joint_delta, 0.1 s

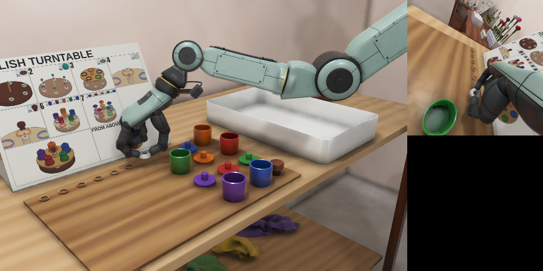R joints -42 44 59 15 -69 -24, 599 552 835, 0 0 -100, 42 91 0, 10, tips 22 35 129, 24 75 130, 9 54 76, -13 51 68. Torso joints 574. Base. Camera -123 1044 1245, 67 -64 -38, -69 -72 -1

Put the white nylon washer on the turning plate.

R500499490501511497490t500504497i500494498m500500500r500501500 T507 B500500500
